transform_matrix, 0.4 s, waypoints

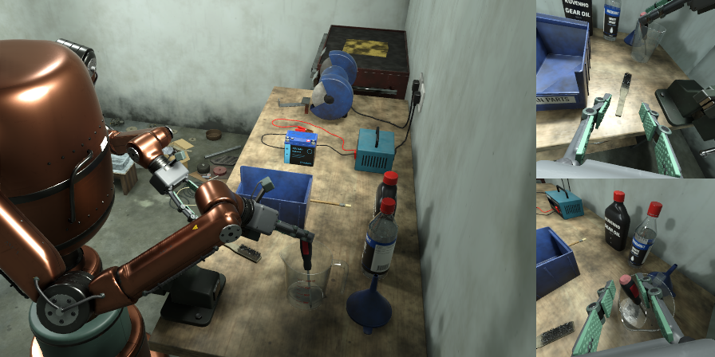R 710 10 178, 64 46 -62, 75 -56 35, 45. L 421 128 88, 78 -29 -56, -34 -94 0, 60. Camera 802 -839 951, -16 80 -58, 98 21 2
right matrix: 0.185 0.749 0.637 0.710 0.688 -0.561 0.460 0.010 0.701 0.353 -0.619 0.178; gripper: 0.045
left matrix: 0.528 -0.343 0.777 0.421 -0.189 -0.939 -0.286 0.128 0.828 0.004 -0.561 0.088; gripper: 0.060

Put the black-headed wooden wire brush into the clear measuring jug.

right matrix: 0.185 0.748 0.637 0.667 0.689 -0.561 0.459 -0.023 0.701 0.354 -0.619 0.215; gripper: 0.060
left matrix: 0.528 -0.343 0.777 0.433 -0.189 -0.939 -0.286 0.123 0.828 0.004 -0.561 0.064; gripper: 0.046
